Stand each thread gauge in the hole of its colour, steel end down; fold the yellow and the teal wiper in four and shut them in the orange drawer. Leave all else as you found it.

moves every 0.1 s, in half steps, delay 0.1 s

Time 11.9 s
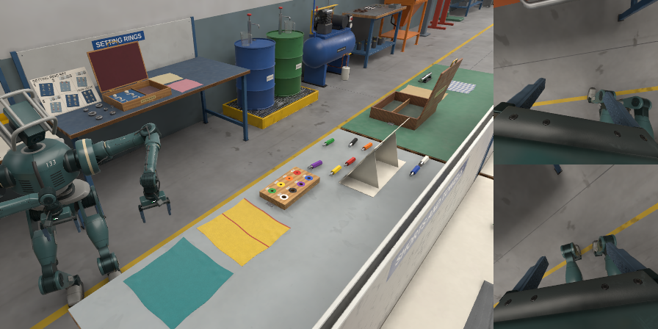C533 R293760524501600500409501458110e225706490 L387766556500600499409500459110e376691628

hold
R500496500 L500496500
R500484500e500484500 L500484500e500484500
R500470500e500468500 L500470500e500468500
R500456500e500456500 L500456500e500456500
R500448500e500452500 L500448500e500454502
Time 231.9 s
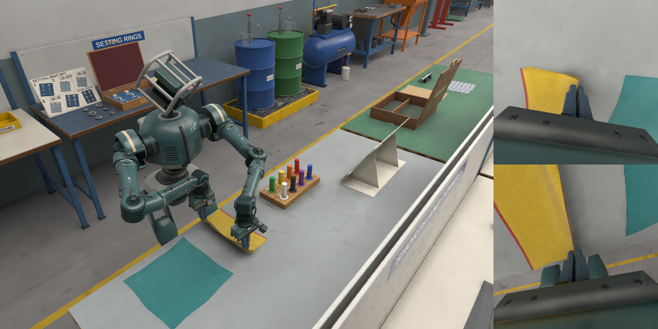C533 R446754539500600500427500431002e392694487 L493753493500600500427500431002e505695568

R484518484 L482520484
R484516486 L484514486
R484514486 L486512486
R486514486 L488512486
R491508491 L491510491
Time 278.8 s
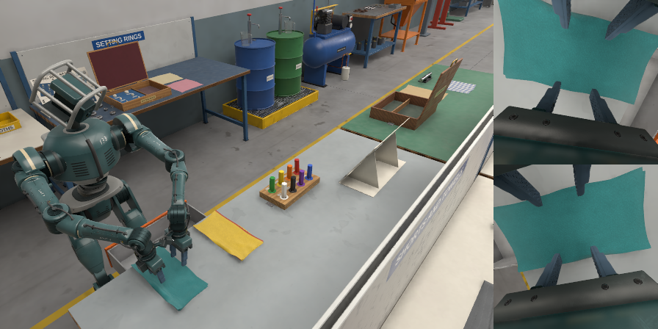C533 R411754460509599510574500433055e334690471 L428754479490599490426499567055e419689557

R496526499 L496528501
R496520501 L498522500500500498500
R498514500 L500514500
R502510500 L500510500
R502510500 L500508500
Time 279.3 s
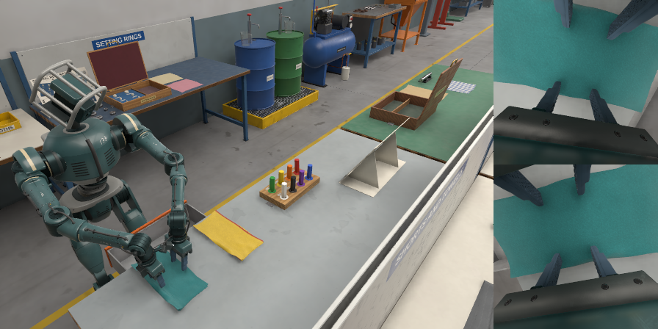C533 R410760460509599510574500433055e333693472 L427760479491599490425500567055e418693557

R500510500 L500510500
R500508500 L500508500
R500506500 L500506500
hold
hold
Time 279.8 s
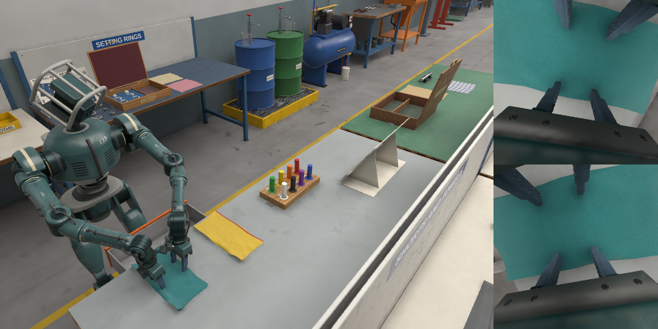C533 R411762460509599510574500433055e334694473 L427761479491599490425500567055e418693557

hold
hold
hold
R502500498
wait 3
R500502500
R500504500
R500506500
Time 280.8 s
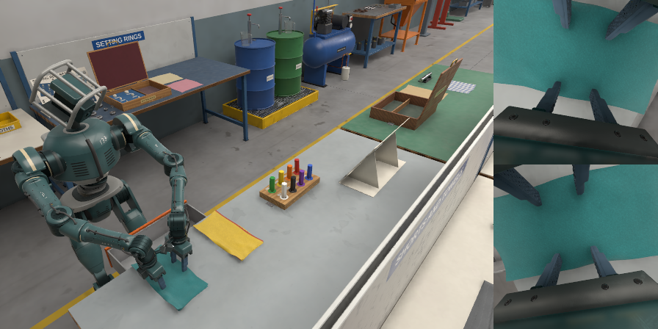C533 R411762460509599510574500433055e334694473 L427761479491599490425500567055e418693557

R500506498
hold
hold
R500504500500500502493 L500506500500500502493
R500506500
hold
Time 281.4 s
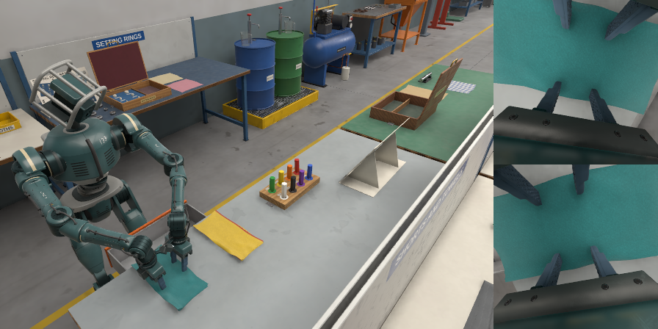C533 R411763460509599510574500433052e334695473 L427761479491599490425500567050e418693557

L498506500
R500506500500500500493 L498506500500500500493
hold
hold
hold
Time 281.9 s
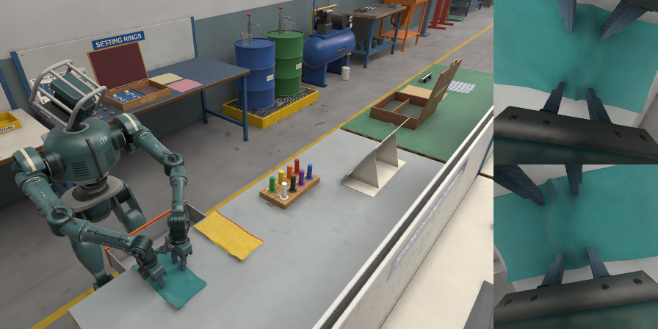C533 R411763460509599510574500433042e335694473 L427761479491599489426500567042e418694557

R498506500502500502493 L500506500502500500492
hold
R498506500502500500497
L500506500500500502500
R498506500500500502495 L500506500500500502493
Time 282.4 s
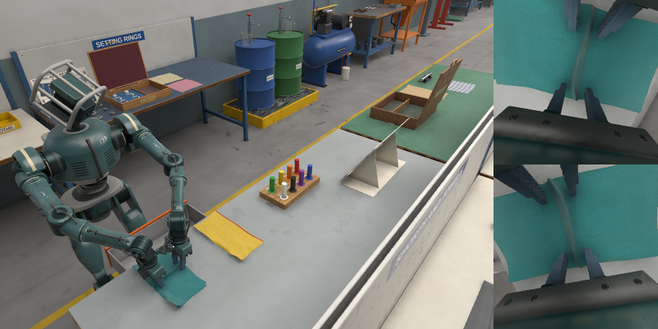C533 R411763460509599510574500433033e335695473 L427761479491599490426500567034e417693556

R498506500500500502500
L498506502
hold
hold
hold
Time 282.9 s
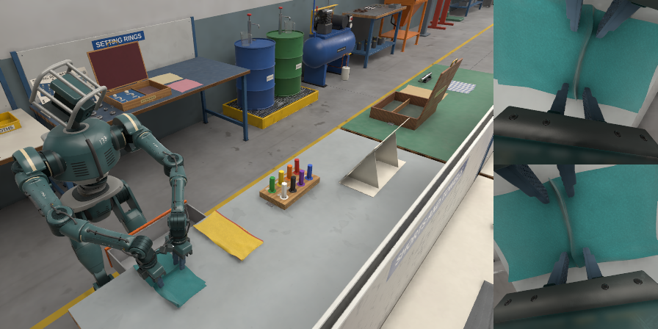C533 R411763460509599510574500433028e334695473 L427761479491599489426500567028e417694557

R500506500500500500493 L498506500500500500493
hold
L500506502
R498506500
R498506500502500502492 L500506502502500502493
hold
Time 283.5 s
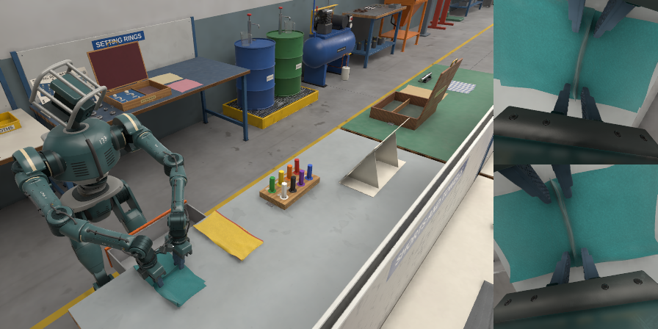C533 R411763460510599510574499433022e334695473 L427761479491599489426501567021e418694557

L500506500
R498506502
R498506502500500500493 L500506500500500500493
R498506502500500500493 L500506500500500500493
R498506498500500502500
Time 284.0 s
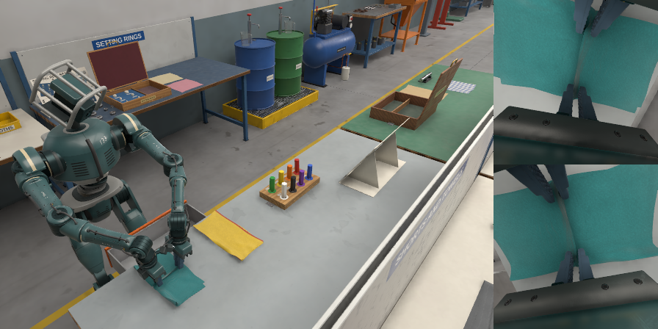C533 R411763460510599510574500433007e334695473 L427761479491599490426500567006e417694556

R500506498500500502495 L500506502500498500495
hold
hold
hold
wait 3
R498506498500500500518 L500506500500500500520
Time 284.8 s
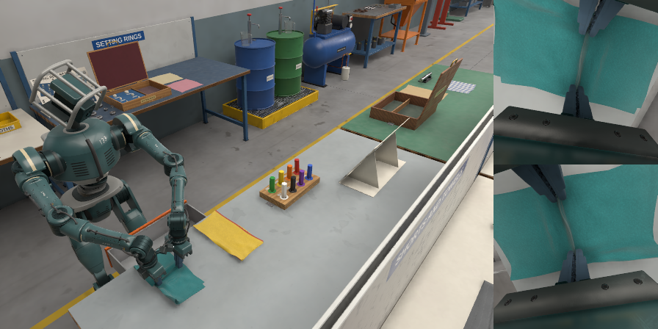C533 R411763460509599510574500433004e335695473 L427761479491599489425500566002e418694557

hold
hold
L500506502502500502500
hold
hold
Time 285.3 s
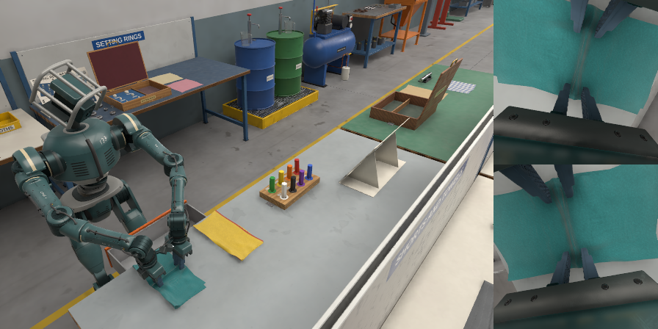C533 R411763460509599510574500433021e334695473 L427761479491599490425500567022e418694557

R500506500500500500512 L500506502500500500511
hold
hold
L500506500
R500506498500500502511 L500506500500500500511
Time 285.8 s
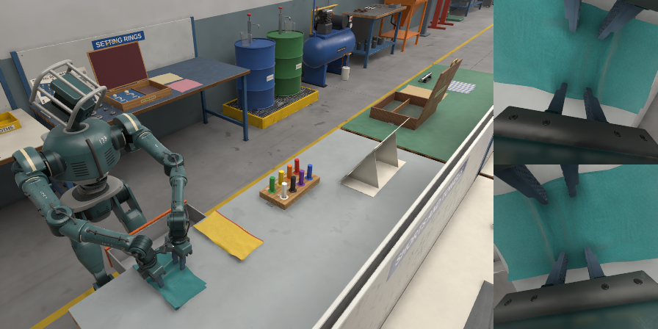C533 R411763460509599510574500433033e334695473 L427761479491599489425500567032e418694557

hold
hold
hold
R500506498502500500512 L500506500502500502512
hold
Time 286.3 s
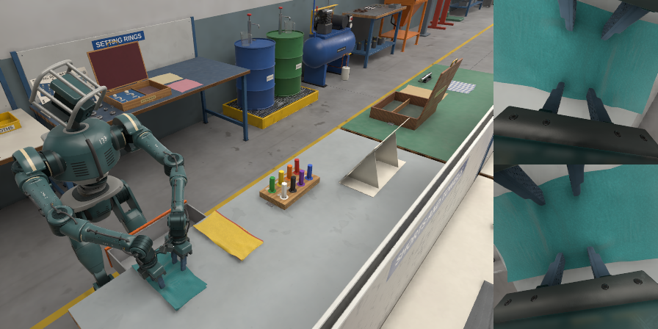C533 R411763460509599510574500433047e335695473 L427761479491599489425501567047e418694557

hold
L500506500500500500500
hold
hold
R500490498 L500490500e504486501
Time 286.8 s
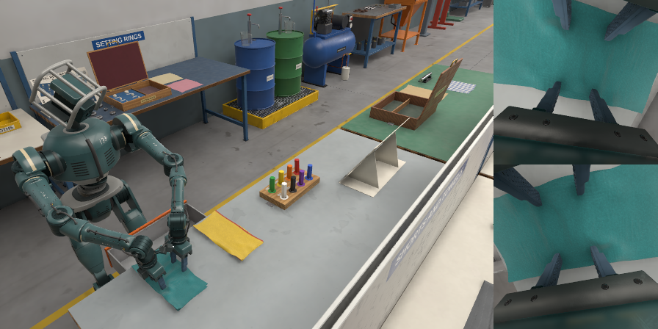C533 R411763460509599511574500433055e335695473 L427761479491599490425500567054e417694557

R500472498 L500472500
R500458500 L502458500
R499460504500500500460 L499460504
R489474508498500500460 L488472516493500493500
R478492513496502503460 L476484528486500486500
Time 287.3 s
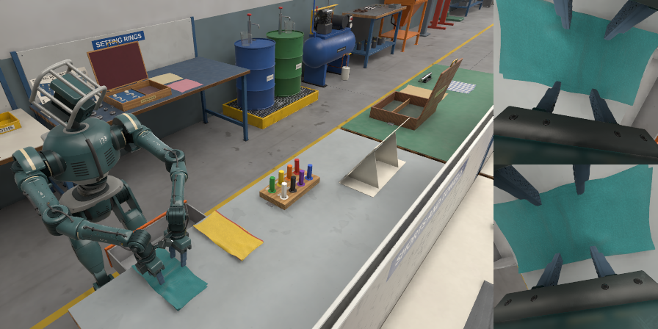C533 R411755460509599510574500433048e333691471 L427754479491599489425501567055e420689558

R469500521497502505460e466492472 L467490541481500482500
R465500525499502504465 L462488544481502480500
R465500523499502504500 L458488546481502478500
R465500521497504505500 L458488546479502479500e527480549
R465500523 L458488548479502481500e522482545
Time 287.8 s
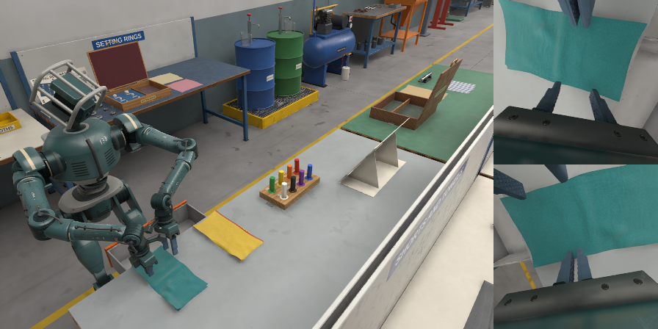C533 R402755465506600507573500432003e325690464 L417751490510596473428525565055e431685574

R465500523496502503500 L456488548479502481494e518490540
R465502523497502505500 L459494540479500479500e510502525
R465500523497502505500 L463506527481500478500e503510510
R465500523497502505500 L467514521481502478500e498518498
R465500523497502505500 L468514517479502479500e495524495
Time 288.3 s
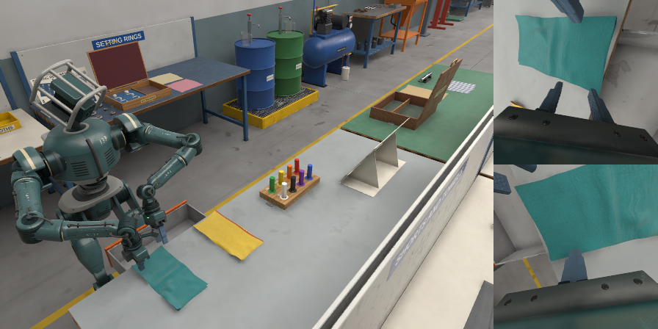C533 R393754471504600504571500430000e318689460 L407750500527586456436550558049e435683583

R474508516 L468512517479500479500
R489520508 L468514519479500479500
R498532502 L468514519479502479500
R500536500 L466512519479502479500
R500530500 L466510519479500479500
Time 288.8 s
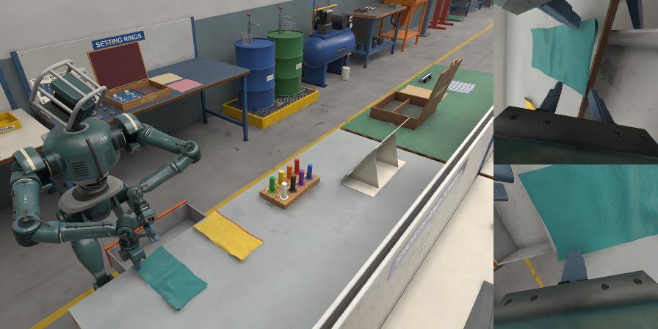C533 R389759474502600502571500429000e315690458 L399753504542569441449572547049e433691580

R500522500 L466512519479500477500
R500514500 L468512519479500477500
R500512500 L467512521479502479500e470540470
R500512500 L474508516484502484500
hold
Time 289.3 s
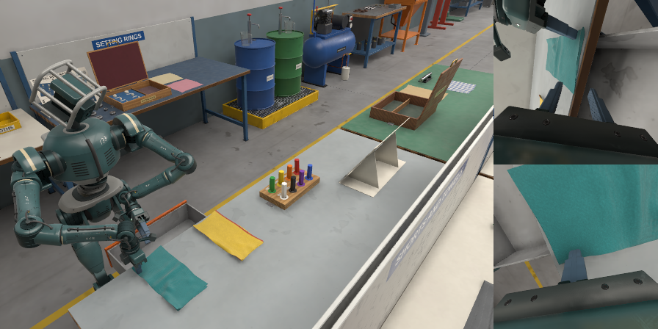C533 R389763474502600502571500429000e315693459 L390756509553547430465588533049e427703574

hold
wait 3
L502500498
hold
hold
hold
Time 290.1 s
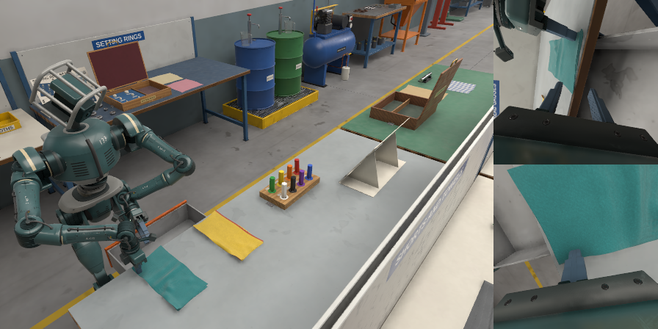C533 R389763474502600502571500429000e315693459 L390756510554545429467589531049e425704573

R500508500
R500504500
R494504503
R487504506
R483504506
R481504507
R481504507
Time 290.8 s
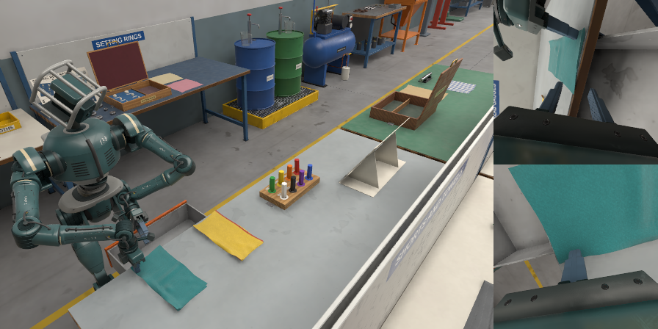C533 R387763475503600502571500429000e314693458 L390756509554545429467589531049e425704573

R481504507
R481504507
R481504509
R481504509
R481504507
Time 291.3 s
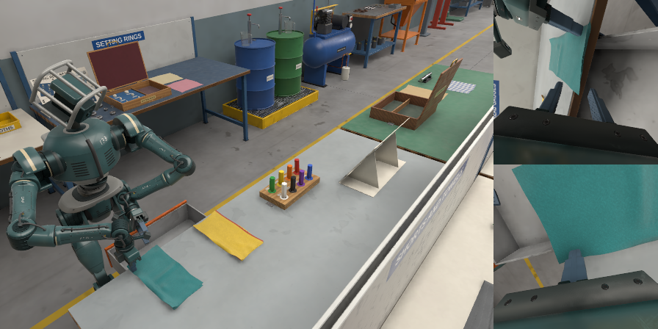C533 R383763477503600502571500429000e310693457 L390756509554545429467589531049e425704573

R481504507
R481504507e489494495
hold
hold
hold
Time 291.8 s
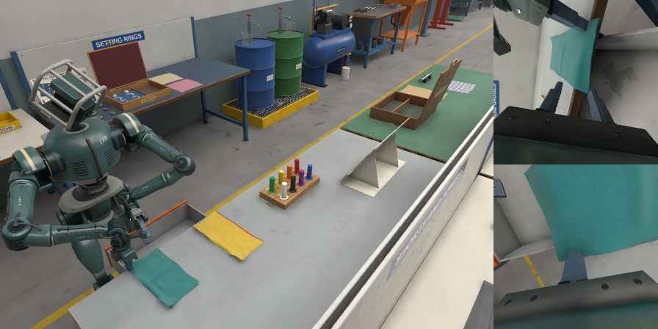C533 R379763478503600502571500429000e307692455 L390756509554545429467589531049e425704573

hold
hold
hold
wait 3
R498488500 L500500500500500500533
R498470500
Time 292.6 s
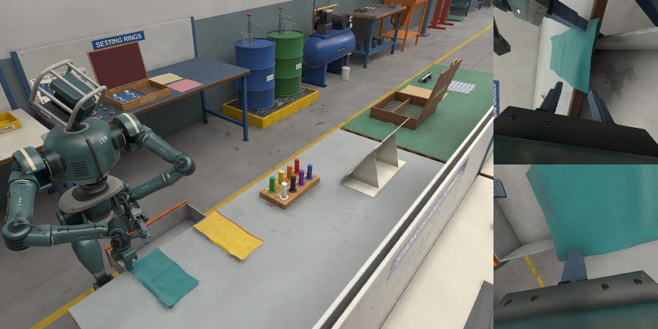C533 R379762478503600502571500429000e307692455 L390756509554545429467589531050e425704573

R500458500
R498460502498500498540
R493474505491500491540
R485488510483500482540
R480498515479498477540
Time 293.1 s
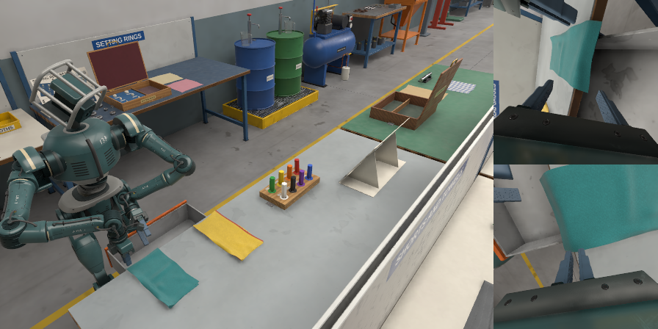C533 R378754479507600498571494430016e305688454 L390756509554545429467589531082e425704573

R480498517478498475532
R482498515478498475500 L500502500500500498500
R482496515481496476500 L498504502
R482496515479496477500 L498506502498500498500
R482494515479498477500 L498506502498500498500
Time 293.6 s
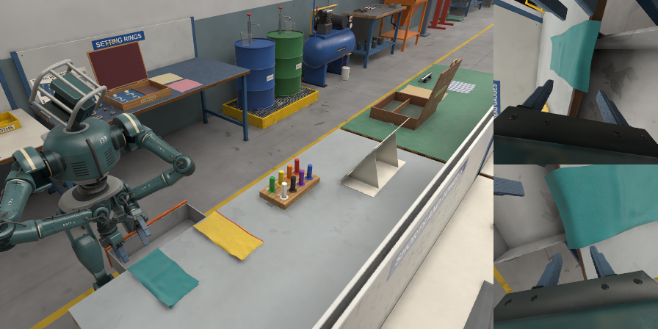C533 R373753483529594480568465435053e296689452 L389757510554545429468589531082e425704572

R482494517478498475500 L498506502497500496500
R482496515478498475500e486512500 L496504503
R490504514479496477500 L496504503498500498500
R497510510479496477500 L498504502498498498500
R499516510478498475500 L498504500498498498500
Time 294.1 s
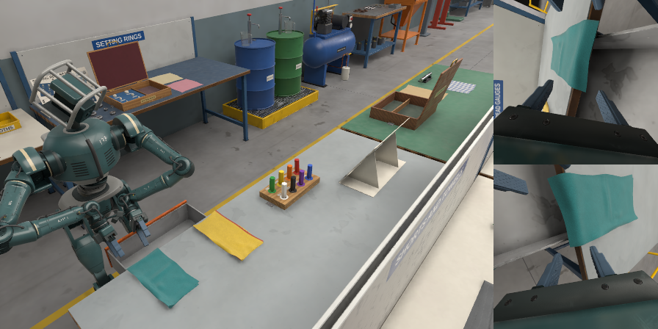C533 R369752486549579465558440445053e292692451 L389758510555542428470591529082e424706572

R499516510478498475500 L498504500498500498500e497516508
R499514510478498475500 L498504502497500496500e498520514
R500512512478496475500 L498504502e498522514
R500512512478496475500 L496504503498500498500e498518512
R499514510478498475500 L498504502498500498500e498518512
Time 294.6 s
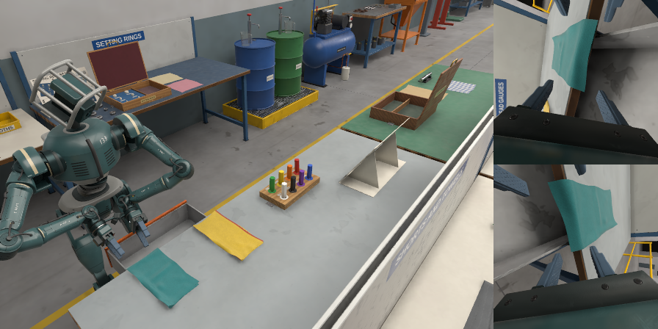C533 R368756489566558453542419459053e292702454 L388759511557539428471592527082e423710574

R499512510478498475500 L498504502498500498500e496518513
R498512512479496477500 L498504502498500498500e496518513
R499506508486498486500 Le497512508
L500502500
hold
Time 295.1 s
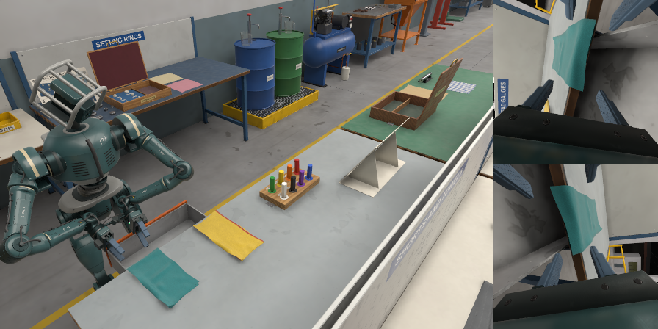C533 R368759492575538446527408473053e294712458 L388760511557537427473593526082e422715577

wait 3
L498500500
hold
L498500502
hold
hold
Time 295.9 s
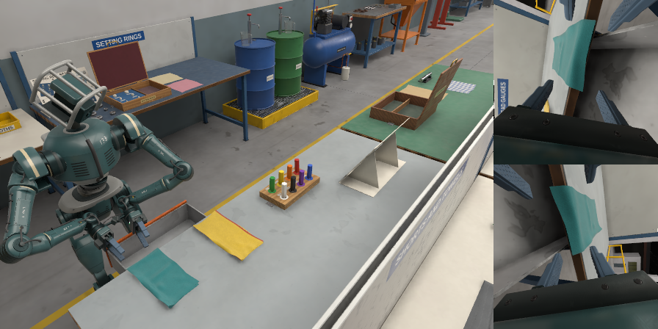C533 R368759492575538446528408473053e294712458 L388760511557537427473593526082e422715577

hold
R513506492500498498519 L511504488500500498500
R528514484 L519510477
R536518481 L524512472
R534516481 L525512474
R526508482498500498500 L523506477
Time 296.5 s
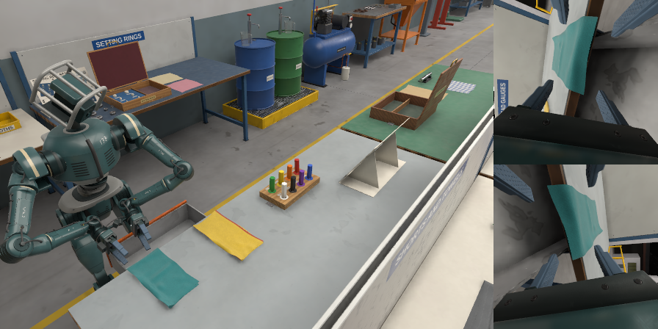C533 R373761489576537447527407474072e296712459 L391762508557537427473593526082e423714577

R520502483 L520502481
R518500483e507486495 L516500484e506486497
R518500481 L516500484
R516500484 L516500482
R516500484 L518502481
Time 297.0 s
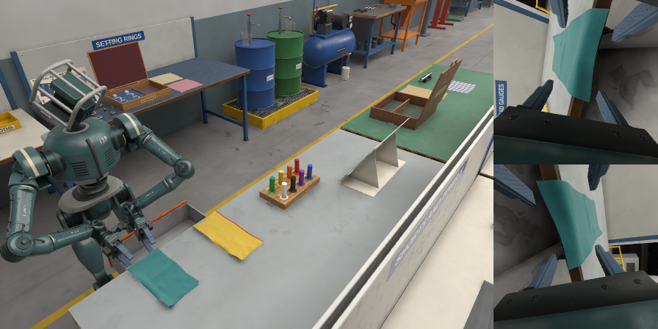C533 R379762485576536447526407475072e298710458 L396762503557537427473593526082e424712577

R516500482 L518500483
R516500482 L516500486
R509500489 L509500491
L503500495
hold
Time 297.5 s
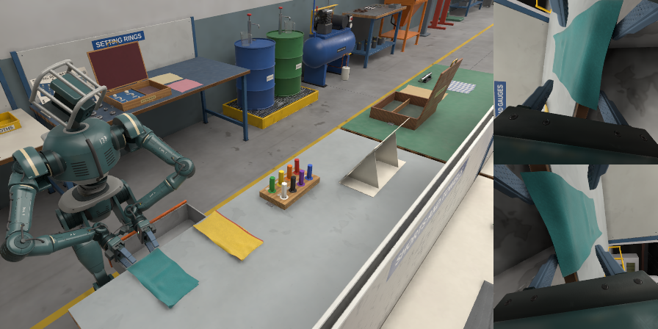C533 R382762481576536447526407475072e298709458 L400763499558537427473593526082e425710577

hold
R500500502500500500491 L498500502500502500489
R498500502500500500482 L495500505500502500479
R497500505 L495500505500500500500
R497498505500500500484 L495500505500500500482
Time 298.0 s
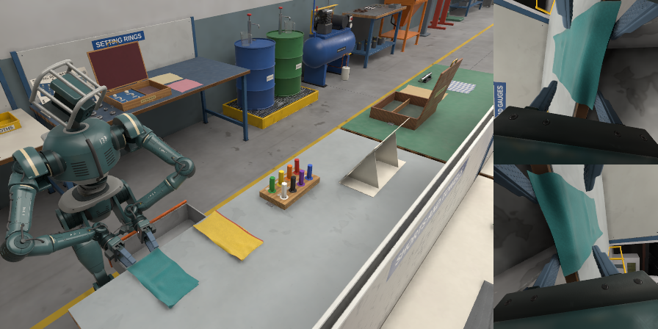C533 R382763482576537447527407474057e298709458 L400762499557537426473593526063e425710577

R497498505 L495500505
R499498504500500500490 L497500505500500500487
R497500505 L497500505
R497500505500500500490 L495500505500500500487
R495502505 L495500505
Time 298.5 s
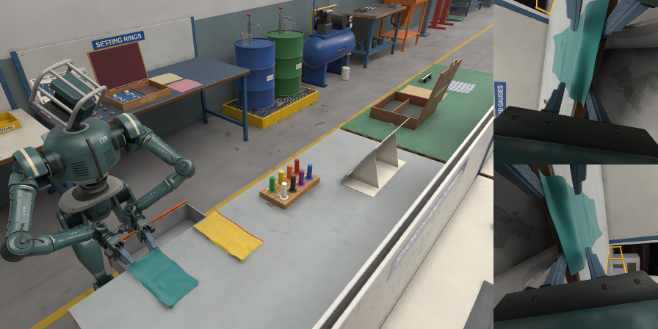C533 R381762483576537447527407474032e298709458 L398762500557537426473593526035e424711577

R495502505500500500490 L495500505500500500487
R495500505 L497500505
R497500505 L497500505
hold
hold
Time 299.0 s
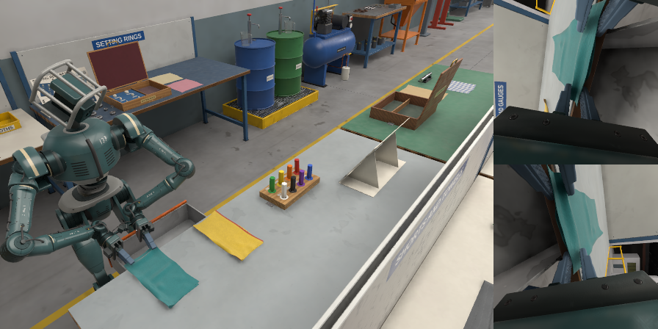C533 R380762484576537447527407474018e297710458 L397762501557537426473593526018e424711577

L500500500
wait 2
R500498500 L496498503
L495496505e499496494
L493496507
R500498500 L495496507
R500496500 L495496507
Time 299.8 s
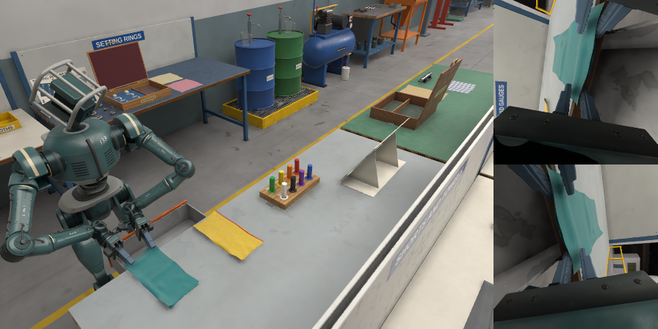C533 R380762484576537447527407474018e297710458 L396762502557537426473593526018e424711577

L497498505
hold
L500500500
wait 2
R500500500500500500482 L500500500500500500482
hold
